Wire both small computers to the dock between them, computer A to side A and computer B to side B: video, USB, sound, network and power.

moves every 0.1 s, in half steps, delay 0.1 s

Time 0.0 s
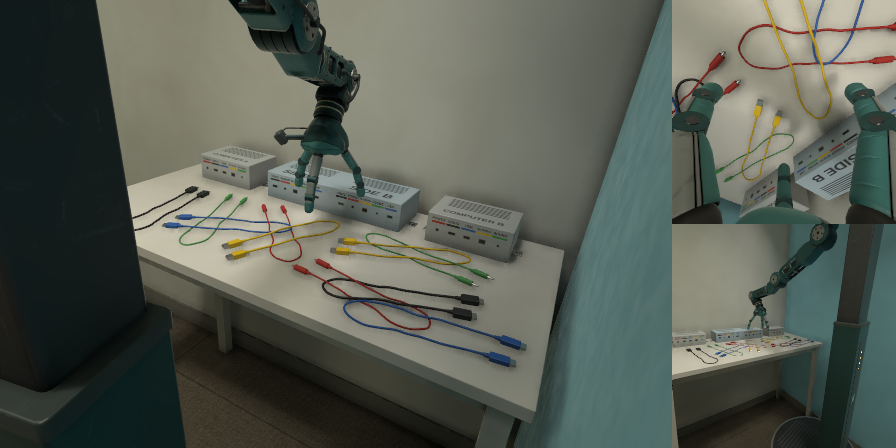C526 R500584463500600500530500595148t500416653i573542653m427542653e483501423

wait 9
R496502501
R471510510503496495500t500506500i495497500m505497500
R443518519504490491500t500512500i490494500m510494500
R409528523508484486500t500511500i490494500m510494500
R388530523511480484500t500508500i491495500m509495500
R374532514515480483500t500506500i491495500m509495500
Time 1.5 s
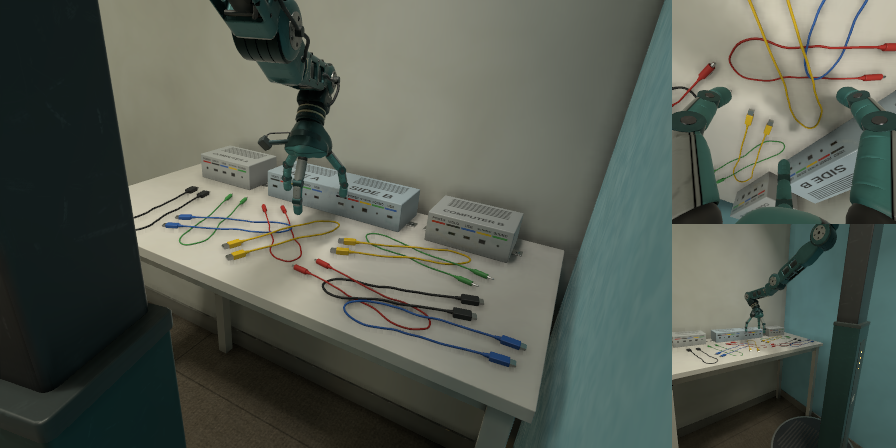C526 R489587467505600503524496597130t500427653i563537653m437537653e475506422

R375526505515480485500t500505500i491495500m509495500
R375524493518480486500t500506500i491495500m509495500
R375520485518480488500t500507500i491495500m509495500
R375514473519480490500t500508500i490494500m510494500
R377508464521480490500t500508500i490494500m510494500
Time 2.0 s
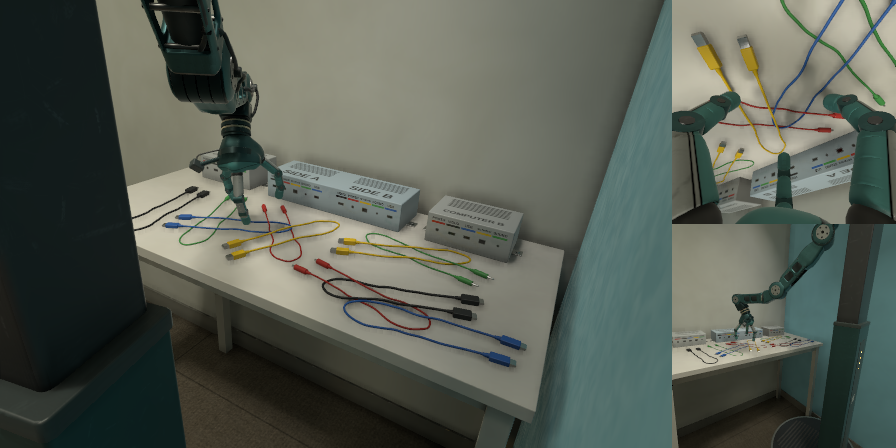C526 R457594468518597519504480598103t500437653i550529653m450529653e453520410

R383506451521480492500t500508500i490494498m510494498
R387502442522480496500t500508499i490494492m510494492
R394500433522480500500t500508500i490494488m510494488
R400500423522480500500t500510498i490494487m510494487
R408498414521480502500t500512492i490494491m510494491
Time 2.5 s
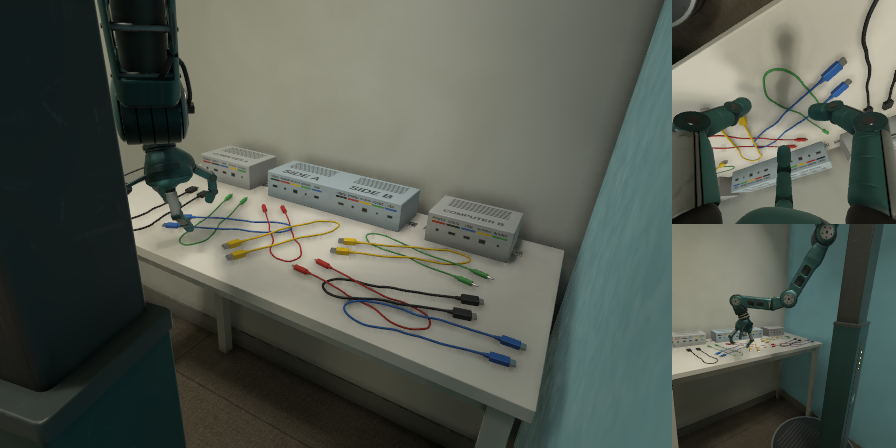C526 R427595456519590540486462591068t500450652i533519645m467519645e442531389

R415492408521480504500t500512489i491495496m509495496
R426484400522478508500t500512487i492495499m508495499
R437476394522478510500t500511491i495497499m505497499
R452470387519480513500t500508495i495497499m505497499
R462466387517480515500t500506499
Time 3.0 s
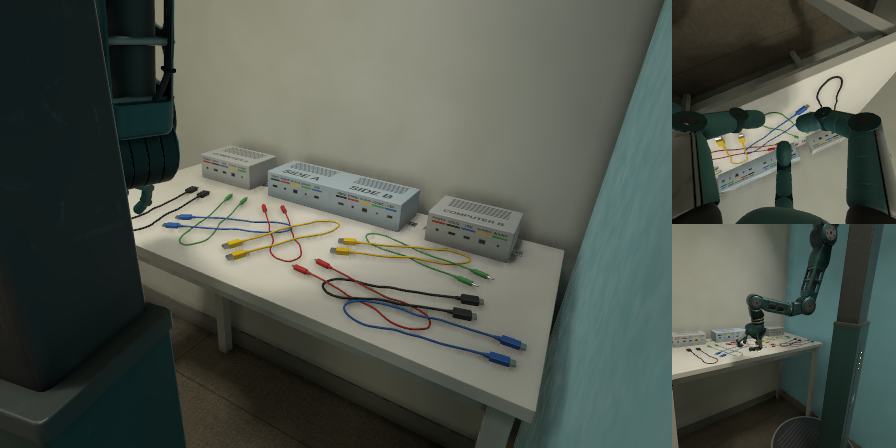C526 R405591432506580560472444578034t500470638i520512637m480512637e446537367

R475464399515482515500t500505500
R486466415511484514500t500504500
R495474440508488511500t500503499i498499499m502499499
R498482460505492507500t500510495i488493492m512493492
R500490480t500504500i500500501m500500501
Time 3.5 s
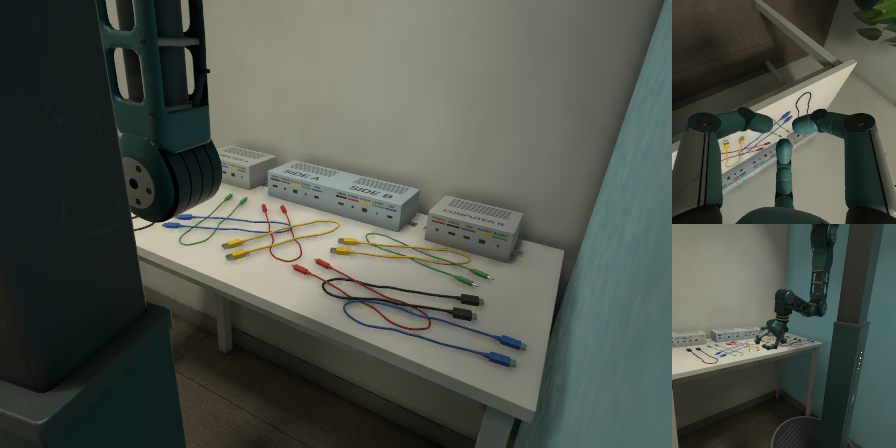C526 R399582408488572569469432566024t500477636i517510636m483510636e461539355

R501496494500498502500t500506497i493496496m507496496
Rt500498503i506503504m494503504
hold
B500500499
B496500490
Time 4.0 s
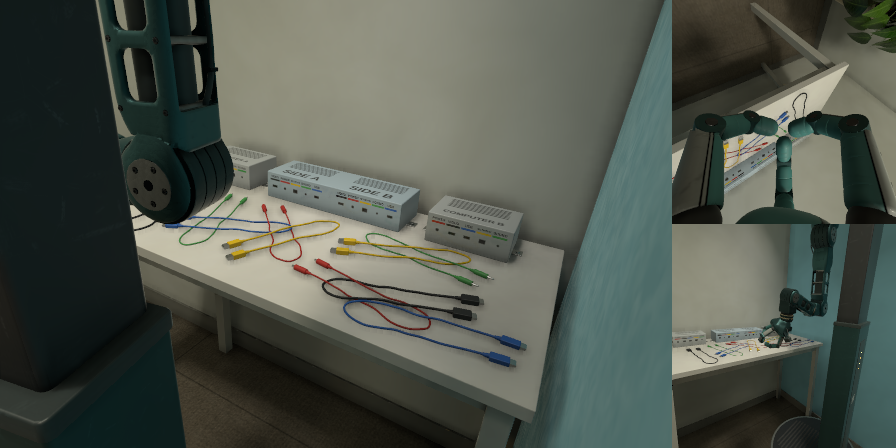C526 R399581405485570569469430564017t500482636i514508635m486508635e463538355

B490500472
B483501453
B479501441
B478501438
R500500498 B480501443
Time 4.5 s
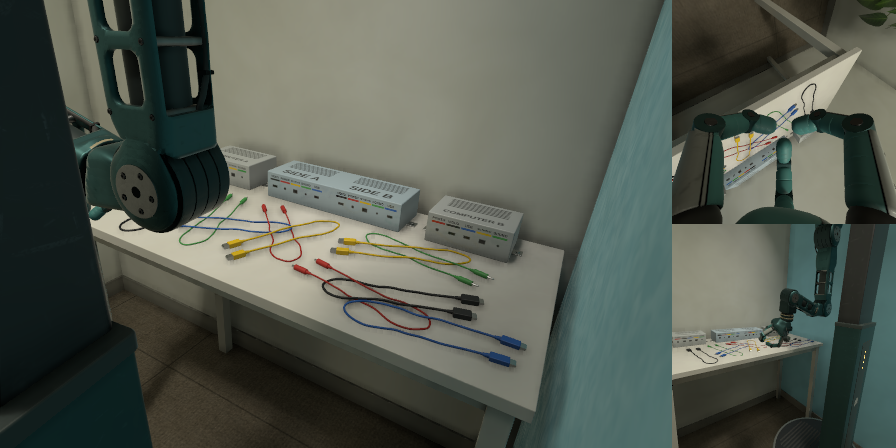C526 R405581406493571571476430568021t500481637i516509636m484509636e463538348

B484501455
B490500474
B500500489
R500500502 B513500487
B527500473
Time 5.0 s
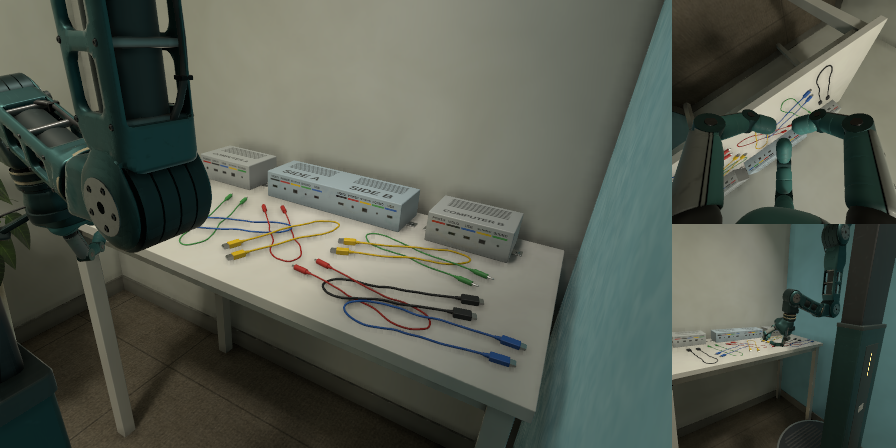C526 R412581405503570571485430570021t500481637i516509636m484509636e462538340

R503500507498500500500 B539499455
R506502509 B550497441
B559496431
B564496427
R506500499 B566496426
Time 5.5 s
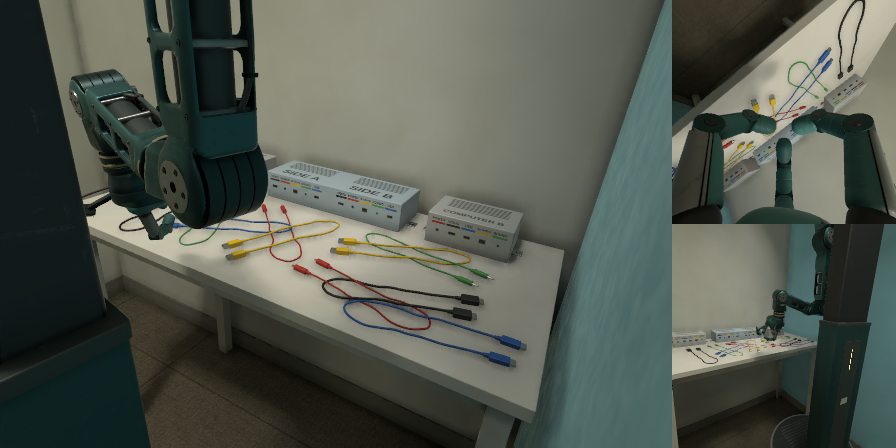C526 R438581427515571569497430572021t500481637i516509636m484509636e476539354

B565496426
B561496430
B553497439
B543498451
R495498497 B530499466
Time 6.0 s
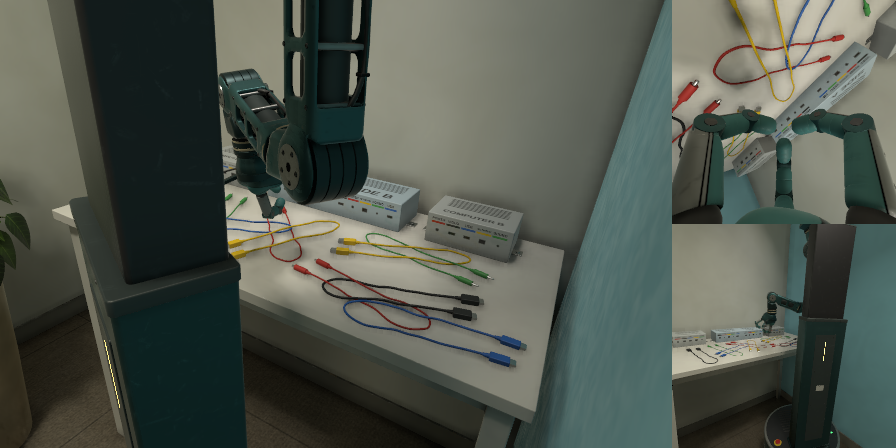C526 R484581451531571563516431570021t500481637i516509636m484509636e502538371

B517499481
R491498496
R491498498
hold
hold
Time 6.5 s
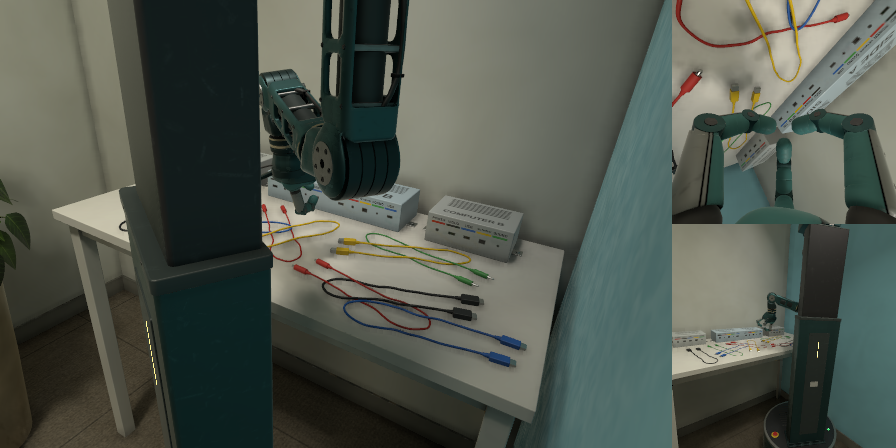C526 R496581455535571561520431569021t500481637i516509636m484509636e510539374

hold
hold
hold
hold
hold
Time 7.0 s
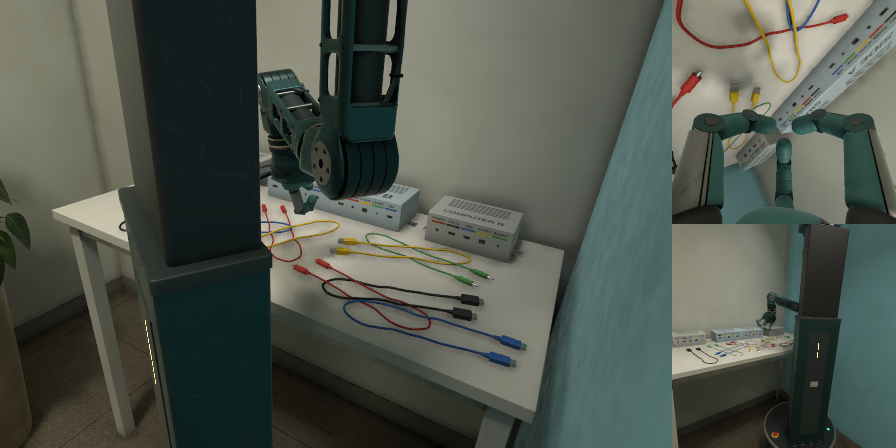C526 R496581455535571561520431569021t500481637i516509636m484509636e509539374

R518516507496506503500
R535530514489514506500
R539532515481530518500
R531524514477546529500
R525520514478556537500
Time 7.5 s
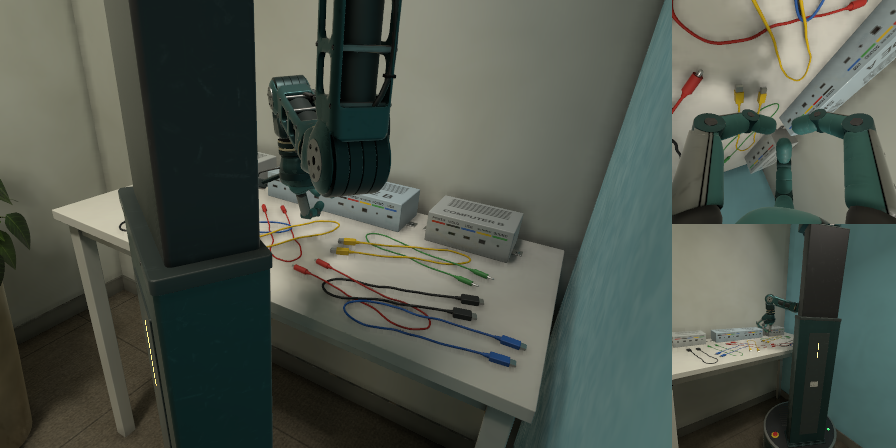C526 R501586456537577552531437571021t500481637i516509636m484509636e507539377

R523518512481558540500
R524516510482558544500
R524514510482556546500
R524516510480554546500
R524516510478552547500
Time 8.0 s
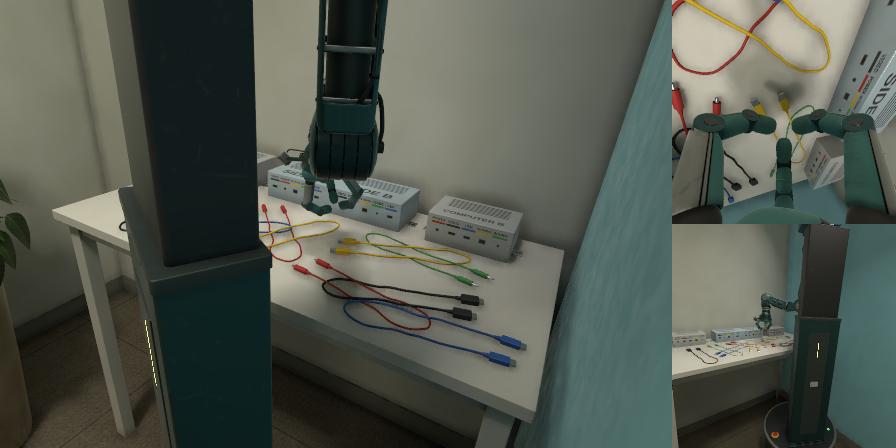C526 R507591458523595520581470550021t500481637i516509636m484509636e507538390

R524518510475548550500
R524520510475544552500
R528522509480542555500
R530524509488542553500
R528526507496538543500
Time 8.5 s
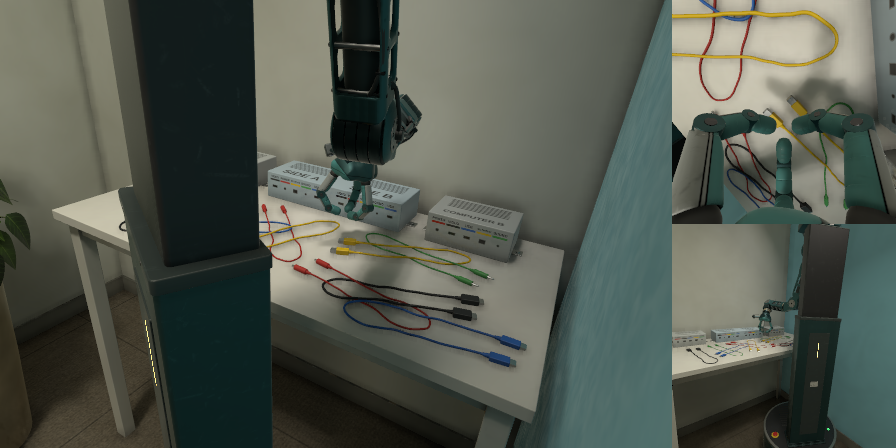C526 R513596460482598498598518512021t500481637i516509636m484509636e516535402

R525528505502532532500
R521524504503520518500
R515520503
R507512505
R502506502
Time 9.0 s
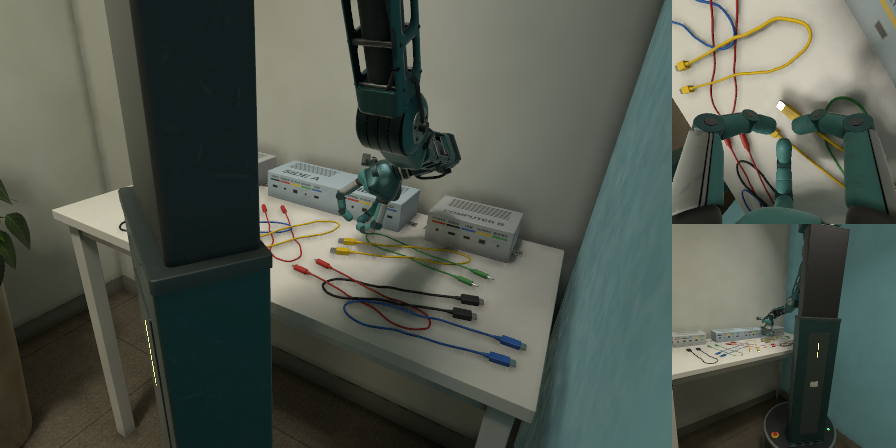C526 R518602462457590505590543490021t500481637i516509636m484509636e525532406

hold
hold
R502520500
R502542502500502500500
R502548502
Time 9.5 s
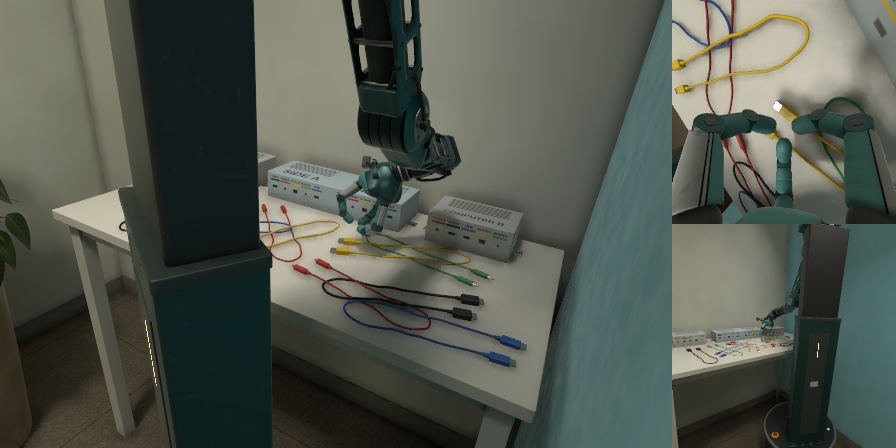C526 R518604462458591505590542490021t500481637i516509636m484509636e526532408

R500542502
R500528500
R500518500
R500510500
R500508498
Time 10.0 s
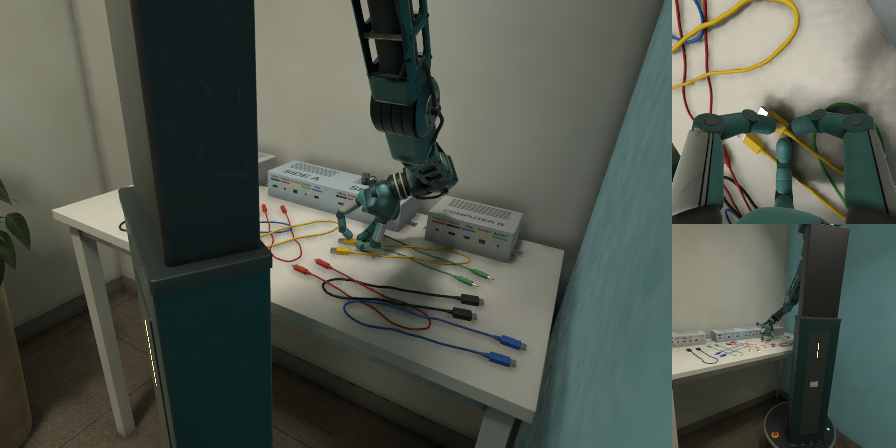C526 R519613462458590505590543489020t500481637i516509636m484509636e530527414

R500508498
hold
R500508498
Ri502501501
hold
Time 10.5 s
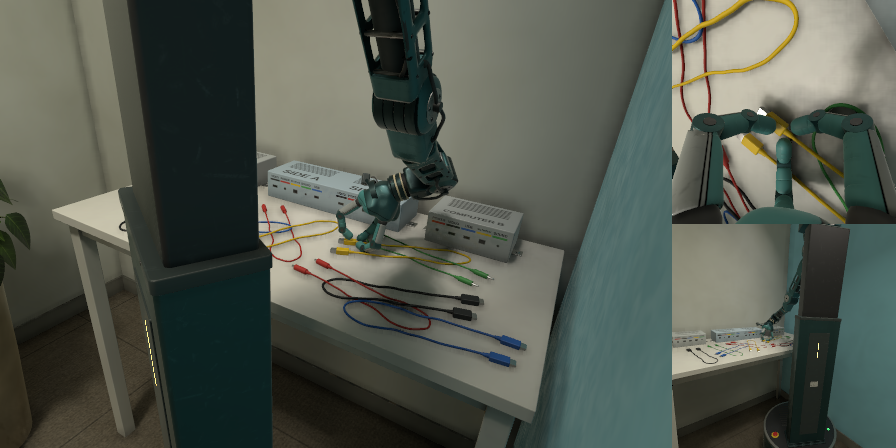C526 R519613462458591506590542490020t500481636i515509636m484509636e531527415

Ri502501502
R500508498t500503501i499500502m502499501
Rt500501500i499500500m501499500
R500510498t500504498i495497497m505497497
Rt500508496i490494493m510494493
Rt500510495i488493491m512493491
Ri491495494
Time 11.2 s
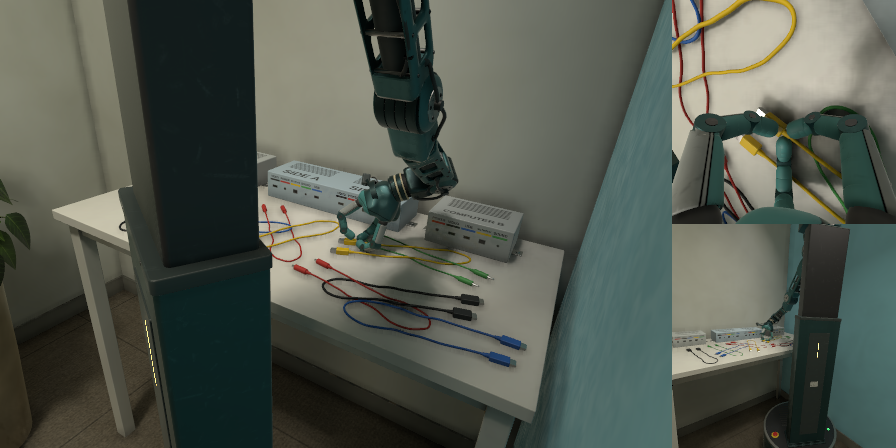C526 R519614463458591506590542490010t500486633i510506632m488507634e531526416

Rt500505499i492495495m511494493
Rt500503501
Rt500502501i491495495m511493492
R495504497t500502501i490494494m512493492
R495502497t500502501
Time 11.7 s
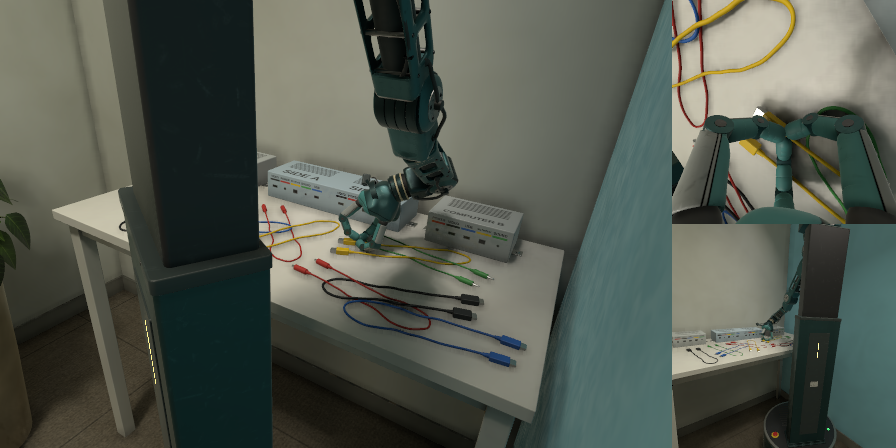C526 R519614463459591505590542490003t500493630i509505633m489506635e531526416

R495494497t500503500m513493491
R495484497i489494493m513492490
R498466498t500504499i488493492
R498454498t500501501i491495495m510494493
R500456498
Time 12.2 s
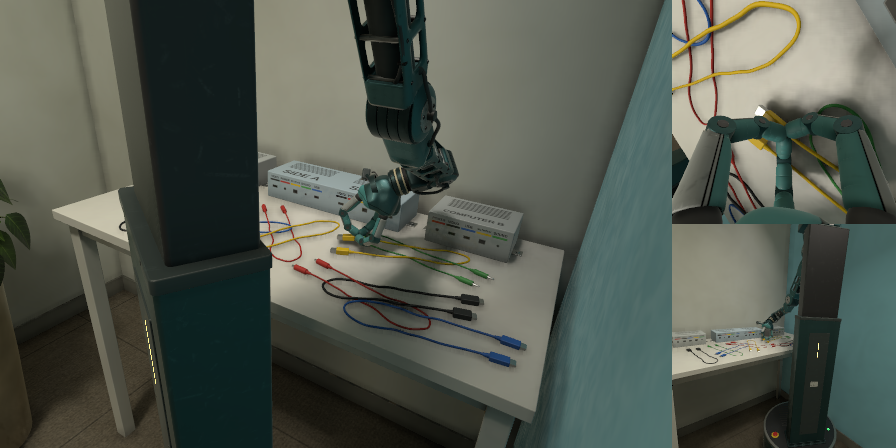C526 R519609463458591505590542489002t500494632i509505635m490506636e528529412

R500466498t500502500m511494492
R500482500i490494493
hold
Rm511493491
R500500500t500503499
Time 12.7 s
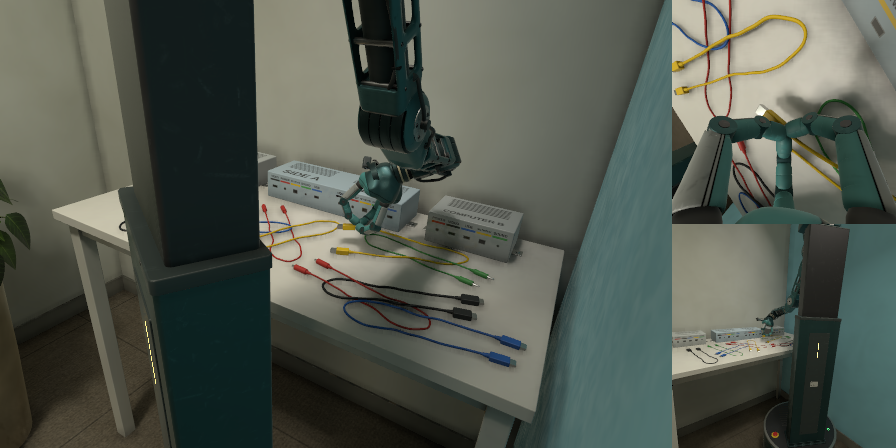C526 R519603462458591505590542489002t500494633i509505636m490506637e525532407

R504496497500502500500
R520480488500506500500
R541464478500516500500i489494493m512493491
R565464465502538502500
R581476454505560503500t500504497i488493491m513493490
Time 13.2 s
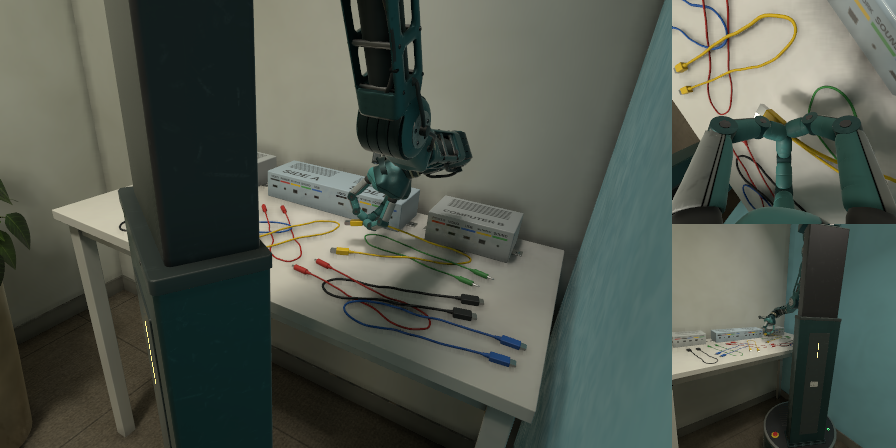C526 R524598460459591509589542482001t500495634i509505637m491505637e525533403

R582488452505572503500t500505496i486492489m514492488
R577496455505574503500t500506496i485491488m515491487
R570502460504574501500
R566504463504574501500
R564504463506574499500
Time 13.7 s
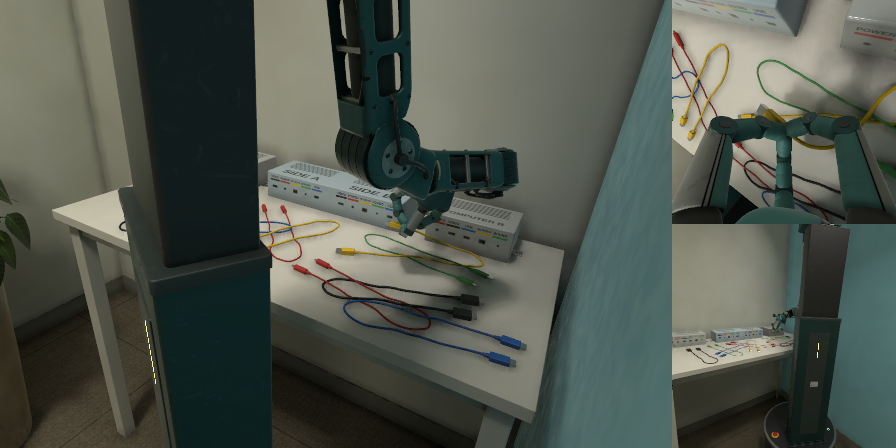C526 R546596448473588538556547432001t500495634i509505637m491505638e515538383

R564502463506574499500t500507495
R564502463506574497500
R565504465506574497500
R567506465506574497500
R569510469503574495500
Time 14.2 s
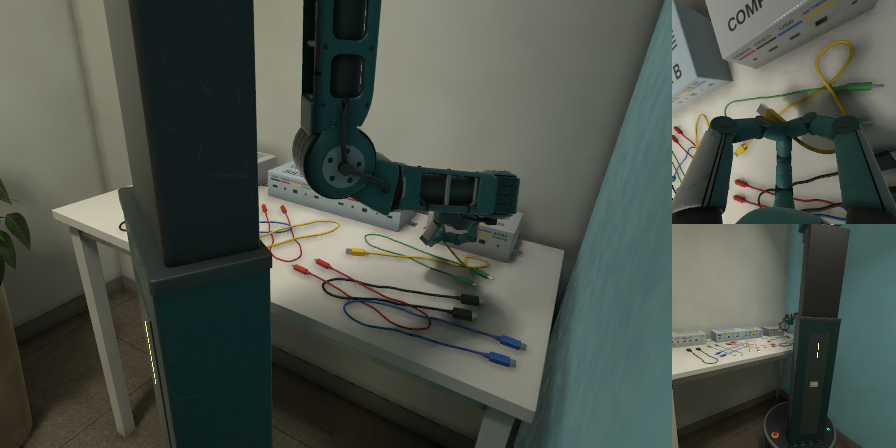C526 R562597440500586551509551414001t500495634i509505637m491505638e503539378

R571520478503572495500
R568532493503566495500
R549538511501552496500
R530536527499538496500
R519526535499520496500
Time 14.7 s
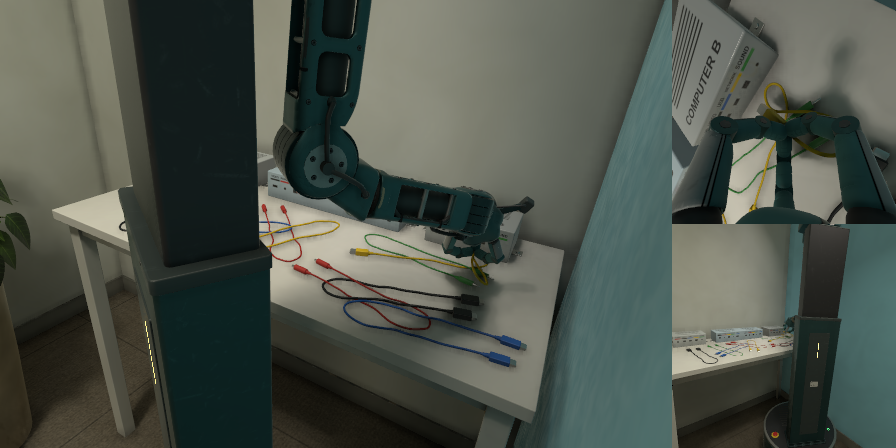C526 R578603437530584545464553424001t500495634i509505637m491505638e498538376

R516514532500508498500
R510506521500502498500t500505496i486492489m514492488
Rt500504498i488493492m512493491
hold
Ri488493491
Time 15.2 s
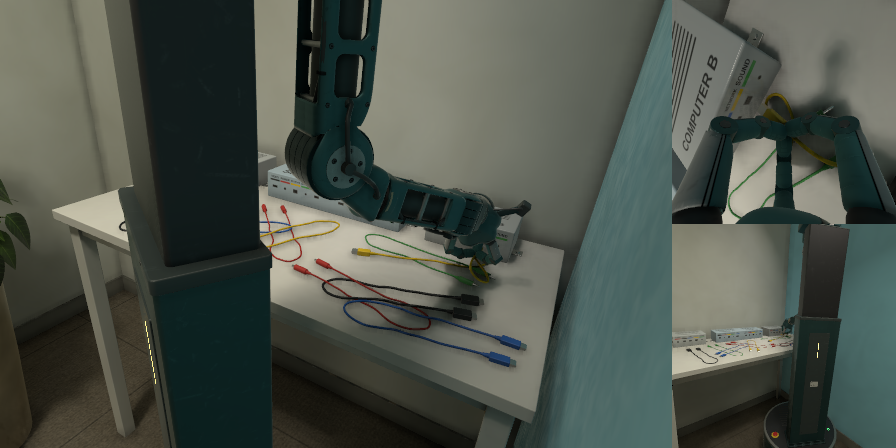C526 R581606442534584542460554426001t500495634i509505638m491505638e502539376

R500498502
R504498509501498496500t500505497
R505498517502498491500
R505500517502498491500
R507500515
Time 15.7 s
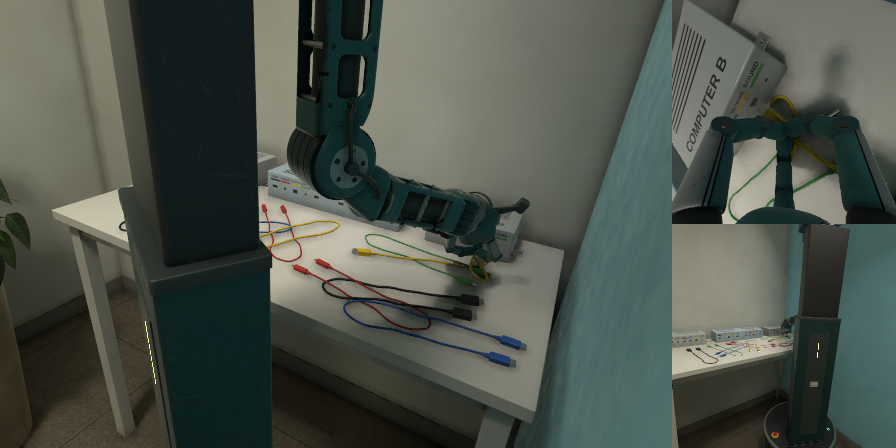C526 R582605445537582544463556426001t500495635i509505638m491505638e503539377

R506500511502498498500
R506498509
R506500509
R506500511
hold
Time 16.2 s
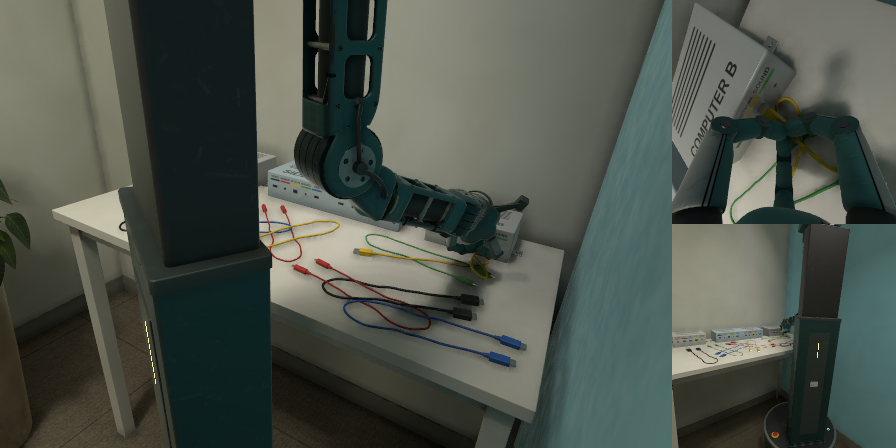C526 R583606447538581544464557426001t500495635i509505638m491505638e505539378

R503498506t500506496i486492489m514492489
Rt500507495i485491488m515491487
Rt500508494i484491486m516491485
R503498506t500509493i482489484m518489483
R506498509t500512490i478487479m522487478
R509498517
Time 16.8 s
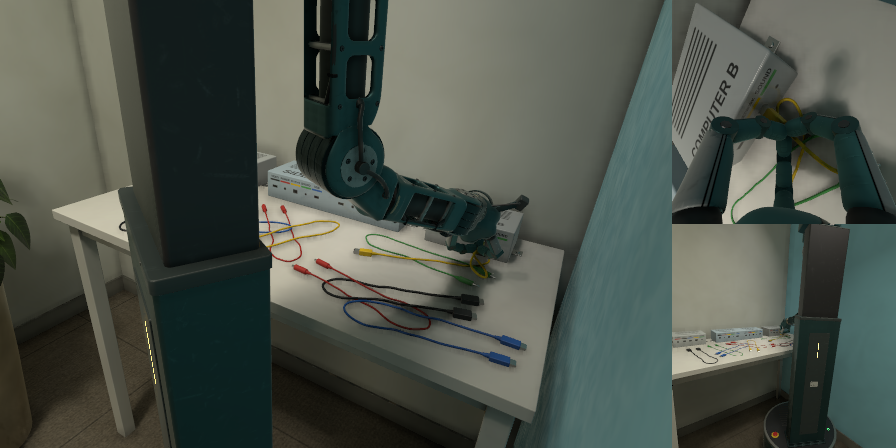C526 R584605448538581544464557426000t500495635i509505638m491505638e506539378

R510496521t500512490i477487478
R513496526
R515496528
R515494528
R516494530
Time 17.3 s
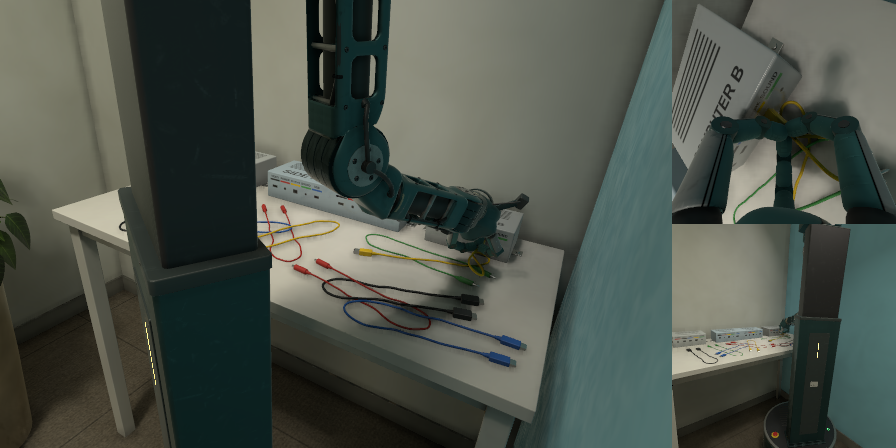C526 R584606450538582544464557426000t500495634i509505638m491505638e508539379

R513494528
R509496517
R503498506
R500498500
R499498496
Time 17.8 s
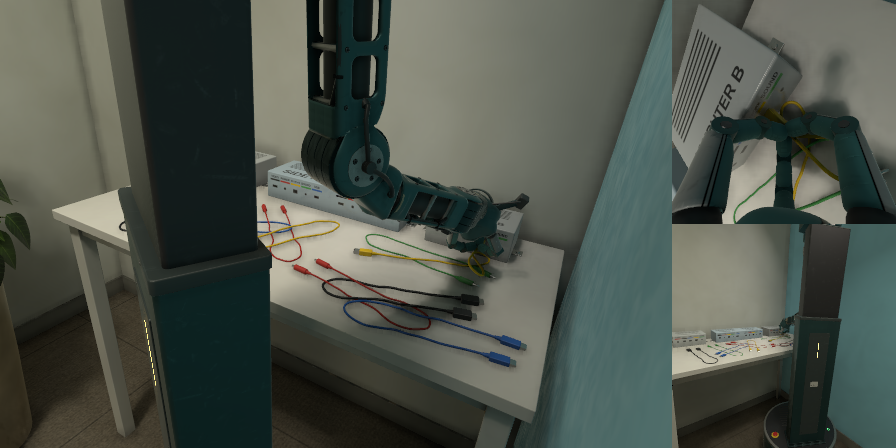C526 R584605450538581544464557426000t500495634i509505638m491505638e507539379

R499498494
hold
Rt500511491i479488480m521488480
R499502496t500512490i477487478m523487477
R499502496500502500500
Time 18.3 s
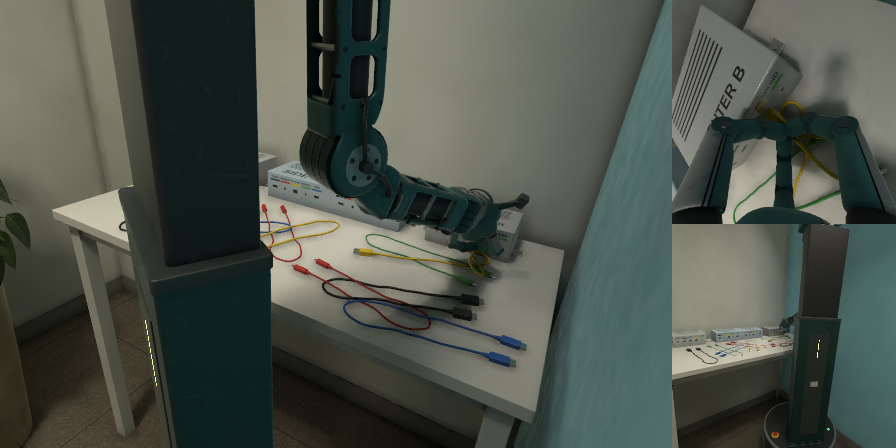C526 R584605449538581545464557426000t500495634i509505638m491505638e507539379

hold
hold
hold
R497500496t500507494i484490484m517490484
Rt500496499i496498493m504498493
Rt500488502i505503498m495503498
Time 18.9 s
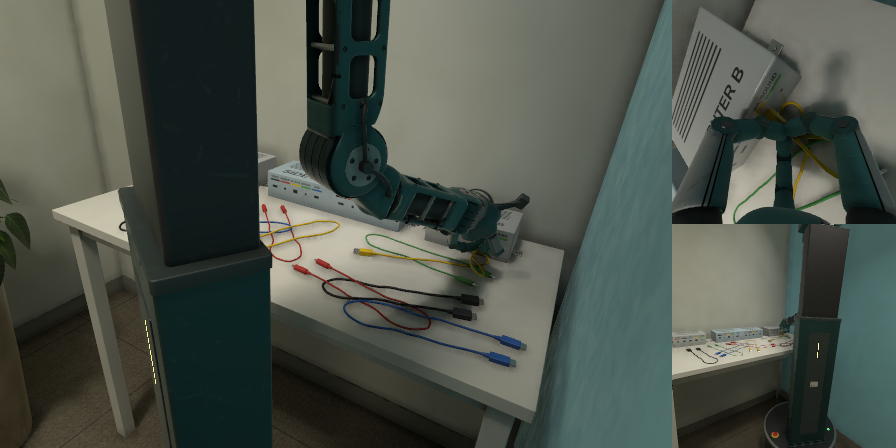C526 R585605449538581545464557427000t500495635i509505638m491505638e507539379

Ri507504499m493504499
Rt500491502i507504500m493504500
Rt500496501i504502500m496502500
Ri501501500
hold
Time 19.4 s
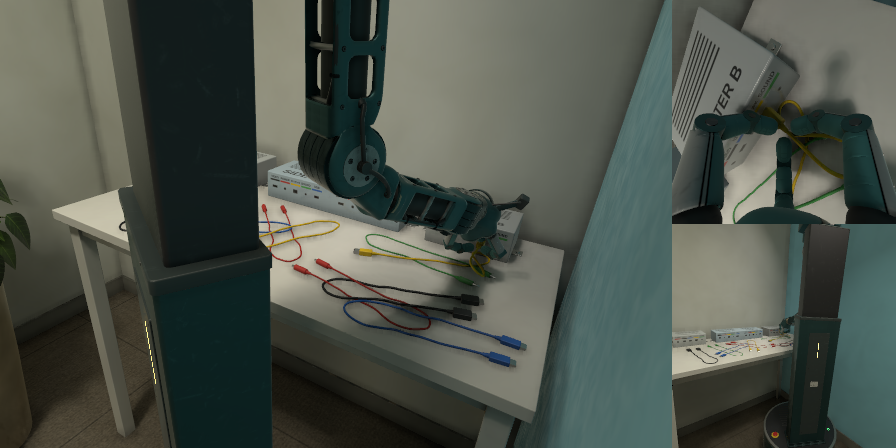C526 R584605449538581544464557427019t500482636i515509636m485509636e506539379

R497496494m501500500
R491490485t500499500i501500500m499500500
R487474476
R485462472
R490452478
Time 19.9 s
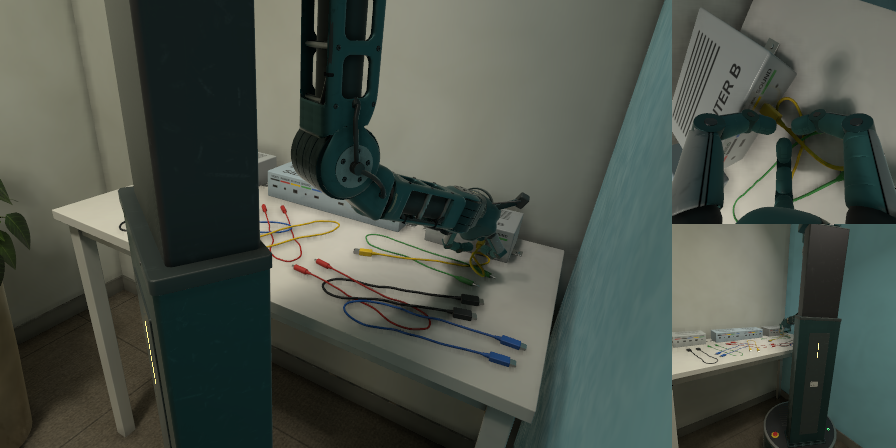C526 R583603446538581544464557426020t500481636i516509636m484509636e503539377

R497450484
R505440481
R505436471
R505454462
R503478463
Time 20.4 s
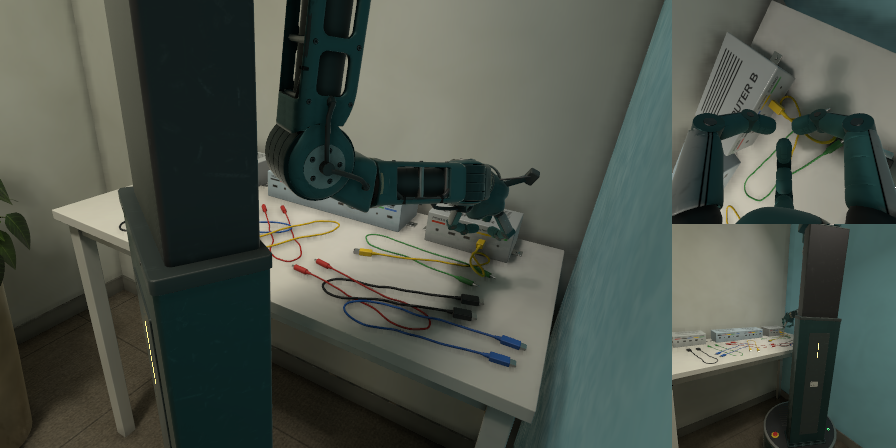C526 R582589440538581544464557427021t500481636i516509636m484509636e495538374

R503494475
R502498491
hold
hold
hold
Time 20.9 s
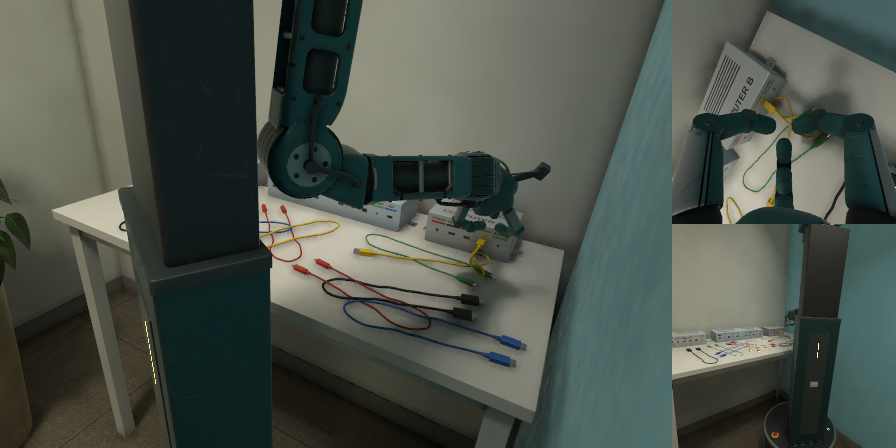C526 R583586435538581544464557427021t500481636i516509636m484509636e493537374

B499500501
B494500506
B484500515
B471499524
R493496497 B459499530
